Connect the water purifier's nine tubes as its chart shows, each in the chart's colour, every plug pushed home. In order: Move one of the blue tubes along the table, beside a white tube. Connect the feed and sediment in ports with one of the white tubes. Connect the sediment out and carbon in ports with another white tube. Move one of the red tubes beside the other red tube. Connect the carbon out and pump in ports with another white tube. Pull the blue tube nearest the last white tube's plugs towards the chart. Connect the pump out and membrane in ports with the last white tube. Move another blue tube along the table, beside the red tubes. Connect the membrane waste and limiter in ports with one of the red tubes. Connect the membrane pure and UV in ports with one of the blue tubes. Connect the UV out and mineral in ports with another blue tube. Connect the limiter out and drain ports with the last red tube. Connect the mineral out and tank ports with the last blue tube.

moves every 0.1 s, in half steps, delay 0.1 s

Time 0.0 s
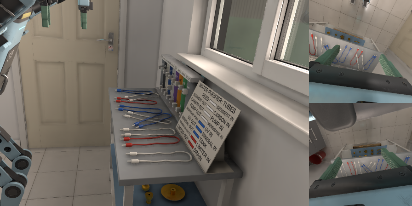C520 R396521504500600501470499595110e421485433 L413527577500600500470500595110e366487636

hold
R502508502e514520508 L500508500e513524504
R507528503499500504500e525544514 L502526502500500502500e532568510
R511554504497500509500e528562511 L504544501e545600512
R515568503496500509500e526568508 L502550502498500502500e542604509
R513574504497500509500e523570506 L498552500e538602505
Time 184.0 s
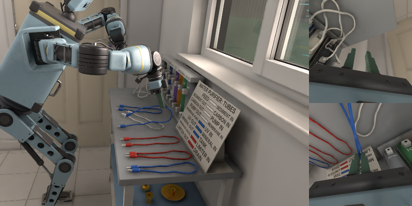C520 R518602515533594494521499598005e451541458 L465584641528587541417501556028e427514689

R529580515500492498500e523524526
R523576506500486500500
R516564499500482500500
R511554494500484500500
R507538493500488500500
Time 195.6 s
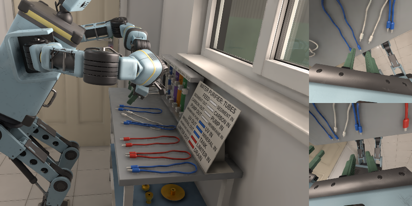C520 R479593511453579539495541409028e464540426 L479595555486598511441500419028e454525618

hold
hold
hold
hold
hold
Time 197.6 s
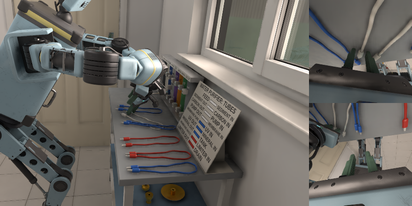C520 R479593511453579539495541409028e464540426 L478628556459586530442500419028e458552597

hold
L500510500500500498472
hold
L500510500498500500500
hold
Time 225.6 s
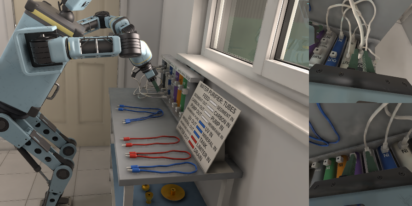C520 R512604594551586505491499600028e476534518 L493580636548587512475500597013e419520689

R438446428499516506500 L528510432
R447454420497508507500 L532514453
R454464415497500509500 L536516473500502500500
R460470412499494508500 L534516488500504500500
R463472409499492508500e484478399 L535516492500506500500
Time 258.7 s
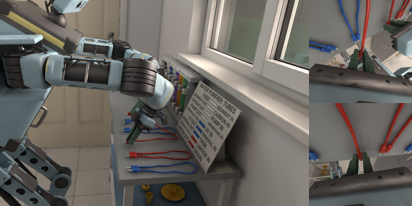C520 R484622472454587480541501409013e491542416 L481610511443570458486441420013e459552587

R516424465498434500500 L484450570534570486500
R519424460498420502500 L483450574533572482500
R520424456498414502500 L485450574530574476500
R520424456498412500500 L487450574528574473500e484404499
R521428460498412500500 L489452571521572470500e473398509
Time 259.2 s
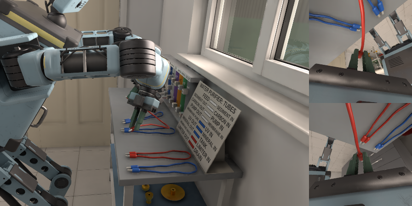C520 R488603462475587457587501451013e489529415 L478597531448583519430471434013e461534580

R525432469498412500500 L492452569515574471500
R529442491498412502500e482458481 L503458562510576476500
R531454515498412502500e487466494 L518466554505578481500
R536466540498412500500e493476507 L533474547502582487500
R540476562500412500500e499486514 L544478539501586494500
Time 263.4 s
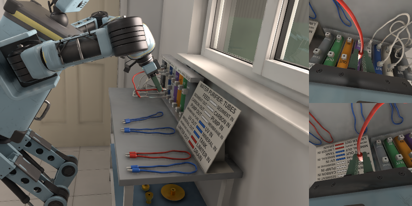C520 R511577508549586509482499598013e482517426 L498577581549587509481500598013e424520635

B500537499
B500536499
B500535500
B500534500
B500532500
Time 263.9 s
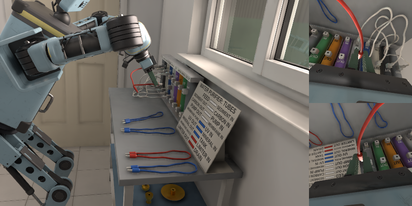C520 R507577527549586509482500598013e478517445 L494577601549587509481500598013e420520654

B500529500
B500525500
B501521500
B501516500
B500511500
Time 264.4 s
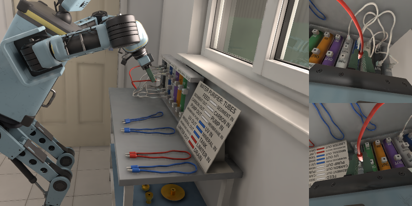C520 R505577541549586509482500598013e475517460 L491577614549587509481500598013e417520669

B500506500
hold
hold
hold
hold
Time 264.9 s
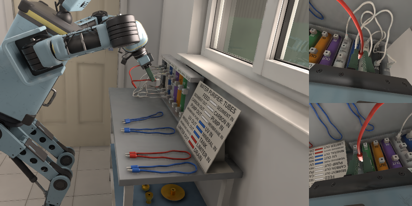C520 R504577543549587509482500598013e475517463 L491577616549587509481500598013e417520672

hold
hold
hold
hold
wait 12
R501512508 L500500502
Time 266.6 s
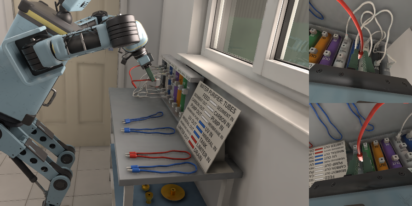C520 R504577543549587509482500598013e475517462 L491577616549587509481500598013e417520672

R506530519500502500500 L501502506
R509556537500506500500 L502502510
R514576552500506500500 L504504513
R519592562500504500500 L505504517
R528598564500504500500 L506504519
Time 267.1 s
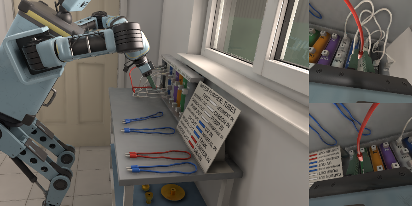C520 R507591552549587507486500599013e478523472 L492578619549587509481500598013e416521673

R541594558500500500500e511558569 L504504520
R552584552502494500500e506554554 L503504518
R557570543504490499500 L505504515
R555558533502488500500 L504504513
R545538522502490500500 L502502512
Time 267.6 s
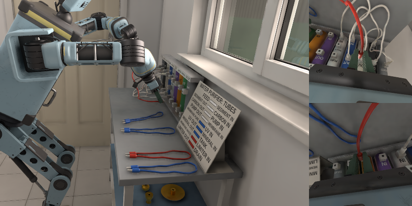C520 R519614566548587509483499599013e481539489 L493579624549587509481500598013e414523675

R527524513 L501500508
R513510506
hold
hold
hold
hold
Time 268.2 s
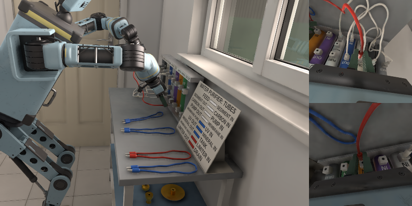C520 R525618569548587511480498598013e481544493 L493579625549587509481500598013e413523675

hold
hold
L500500498
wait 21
R507500503500500498500
R515500503501500496500
R517500505
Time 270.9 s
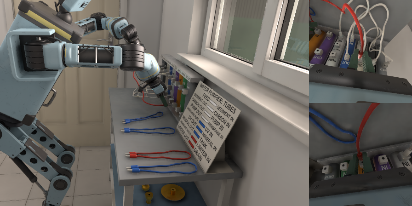C520 R526618569549587511480499598013e481544493 L493579625549587509481500598013e413523675

R519500503
R521500504
R525498506
R530498507500500498500
R532496506
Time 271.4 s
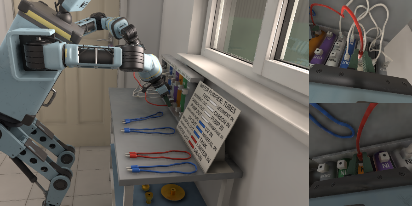C520 R530618570549587511480498598013e481545495 L493579625549587509481500598013e413523675

R530496507
R521496504
R511498502
R502498500
R500498500
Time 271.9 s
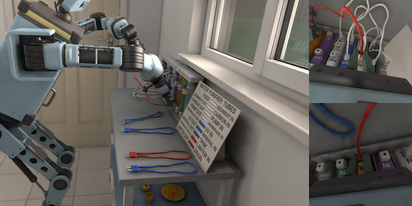C520 R531618570549587511481499598013e481546496 L493579625549587509481500598013e413523675

R500498500
hold
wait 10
R500498500500500498515
hold
hold
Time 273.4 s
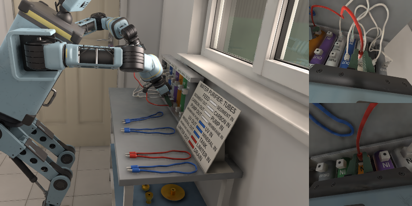C520 R532618570550586511480499598016e481546495 L493579625549587509481500598013e413523675

hold
hold
R496496499 L503500493
R491488497 L505498485
R480474491500504502500 L511498472500498498500
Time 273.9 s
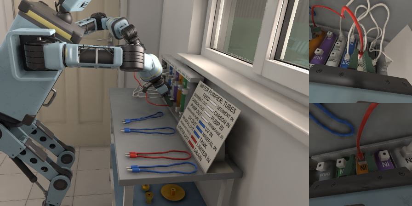C520 R531617570550586511480499598028e481545495 L494579624549587509481500598013e414523675

R464460482500508502500 L514498457
R450446470500514500500 L520498443502498498500e546482463
R438436459498520500500 L525498435502498498500e553480454
R432434449498528500500 L527502434502498498500
R429438446498536502500 L528510440500498498500
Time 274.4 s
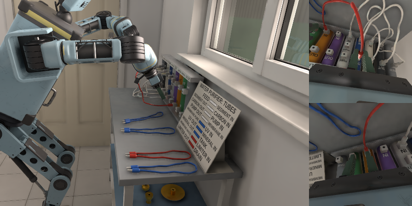C520 R518604562551586505492499600028e481536488 L499579610550586511479500598013e424520667

R435446445500548502500e492454489 L528516454
R443458443500562500500 L527524469500500498500
R448470440498574500500 L527534483502502498500
R455480441500584502500 L530544495
R459484440500588500500 L531550501500504500500
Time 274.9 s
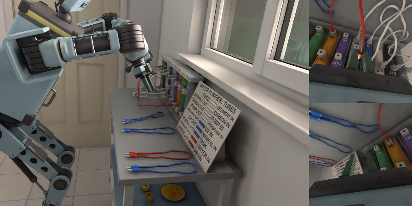C520 R502592547545586478545500589028e479525485 L506585601552585512479499598013e435522657

R461486440500590500500e493476507 L531554501
R460486438500590500500e487454504 L529554503500504500500
R461484440500590500500e487456494 L529550501
R462486446500582500500e493476483 L525544502500502498500
R469490455500570500500 L520536500
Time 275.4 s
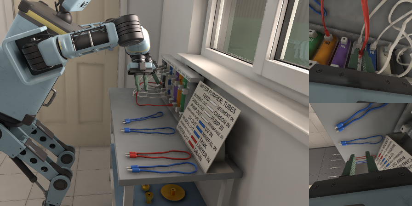C520 R491588531514587452596500528028e477518485 L514599601552585510482499598013e440530654

R478492467500552500500 L516524499500502500500
R486494478500534502500 L510514500
R492498489500516500500 L504508501
R497500496
R500500500498500500500
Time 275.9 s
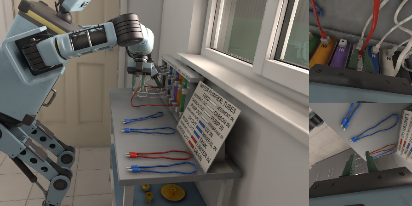C520 R486587525497587450600500494028e477517480 L517604601552585510483499599013e442534652

hold
hold
L508498501
L514498501502502500500
L516498501
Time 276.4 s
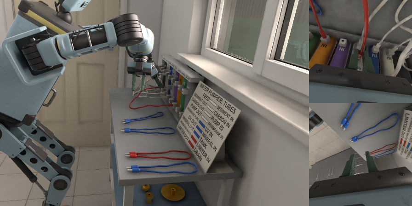C520 R487586525497586450600500493028e477518480 L518604601552585510483499599013e442534652

L517500503
L521500504
L527498505
L534498506500500498500
L538498507
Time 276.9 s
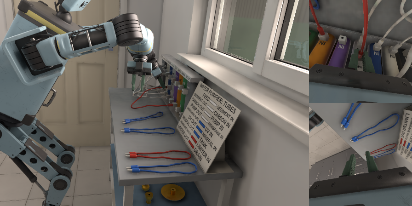C520 R486586525497586450600500494028e477518480 L522604602551586510483498599013e443535649

L534498506
L528498507
L519498505
L513500504
L511500502e498496502
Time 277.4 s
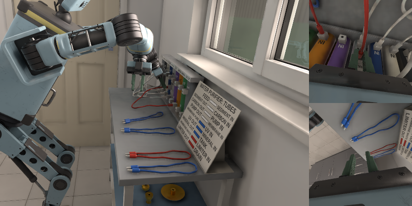C520 R486586525497586450600500494028e477518480 L523604602550586510483498599013e444535648

Le498492500
hold
hold
L519498503
L525498506
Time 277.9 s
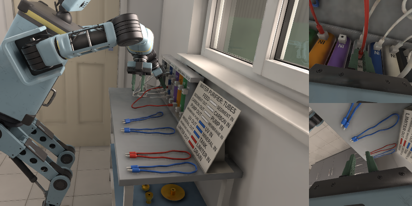C520 R486586525497586450600500494028e477518480 L523604602551586510483498599013e444534648

hold
hold
L519500505
L515500503
L513500504
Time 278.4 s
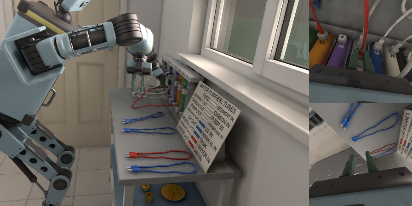C520 R486586525497586450600500494028e477518480 L523604602550586510483498599013e444534648

hold
hold
L514498501499502496515
hold
hold
hold
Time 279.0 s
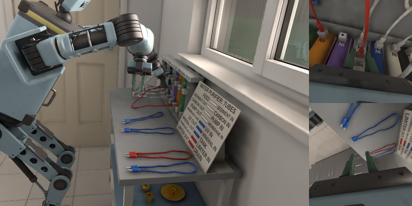C520 R487586525497586450600500494028e477518480 L525604602551585510484499599028e444534648

R496500499500502500500 L496496501500500498500
R495504497500504500500 L492490499
R493510495502508500500 L484472501
R488514492502512500500 L472446505500498500500
R486518488500516500500 L457418520500494500500
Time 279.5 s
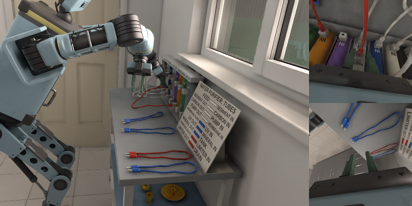C520 R486588524495587450600500490028e477518479 L523601602552585509484499599028e443532650

R483522487500520500500 L445394543500490500500
R483524487500522500500 L437400542500480500500
R488524488500522500500 L432428518502466502500
R492526491500520500500 L438462495505448505500e505454471
R493526493500520500500 L447490479508432509500e535462437
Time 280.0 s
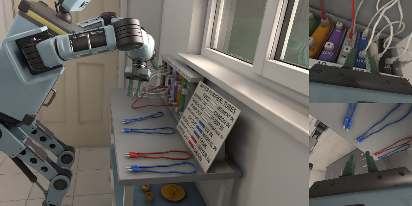C520 R482593521486586452596500472028e478521476 L508578610551584518468499595028e432520658

R493526495500522502500 L455510476508418511500e554480415
R496526499502522500500 L458522473508410513500e560498406
R498526502502522500500 L460528471507408515500e557514408
R499524506500522500500 L460526469505408515500e545510413
R498524511500520500500 L460526469503408514500e535510423
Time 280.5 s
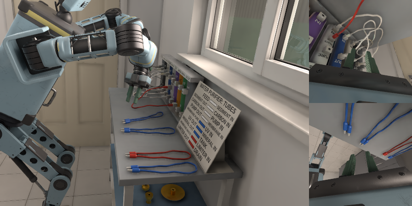C520 R480600520477587456589500453028e479526474 L496580604515585550413488547028e444516638

R499524514502520500500 L461526466501408514500e526508430
R499526514500522500500 L461528464499408514500e522522451
R499524514500522500500 L461524464496408513500e515530481
R499524514500520500500 L461524464492408514500
R496526513500520500500 L461526462490408512500
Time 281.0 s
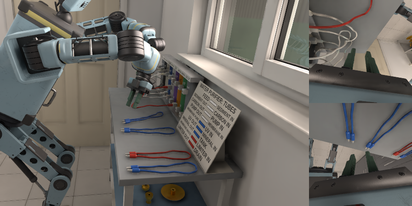C520 R480607524468587462577501436028e480531476 L485586595462583540410475464028e451520623

R496524509502522498500 L460526460488408510500
R492524503502522498500 L462524458487408508500
R492522501500520500500e501510496 L464522458487414506500
R494520501500516500500e501508494 L467520461489424504500
R496516501502514500500e501508494 L474516466490438502500
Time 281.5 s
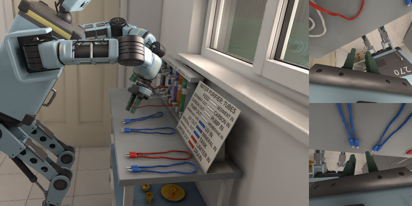C520 R479613526461587469563500422028e481535476 L475593584441580488468463413028e449528637

R496510499500510500500e499502496 L480512471494458499500
R500504502 L490504479496478499500
R500506500500502500500 L495506493498492498500
hold
R500498500 L500500500500500500500
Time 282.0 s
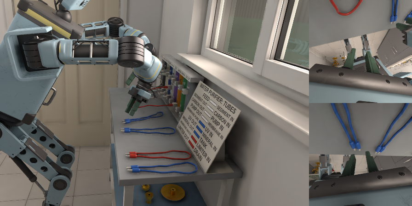C520 R478616526459587472557501418028e481536475 L470596578449579464500458409028e444528647

hold
hold
hold
R516504511
R536508522500498500500
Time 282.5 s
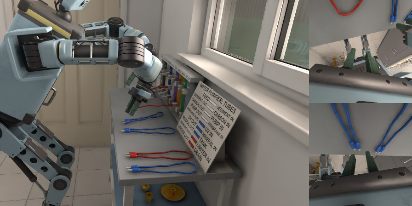C520 R478616526459587472557501418028e481536475 L470596578449578464500458409028e444528647

R559512536
R573516544500496500500
R566522541
R550530531500498500500
R528536517
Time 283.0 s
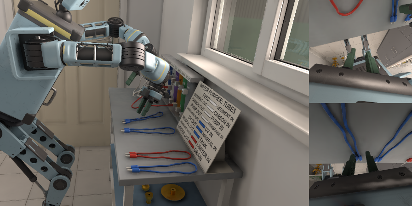C520 R493620535459587471558501419028e481543489 L470596578449579464500458409028e444528647

R511538504
R508526490
R515510481
R518502476
R516498475
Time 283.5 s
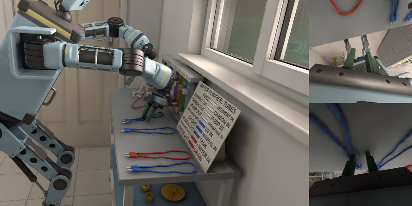C520 R498627535459587472559501419028e481549493 L470596578449579464500458409028e444528647

R505482481
R490466488
R466464482
R446472471e502458447
R435476465
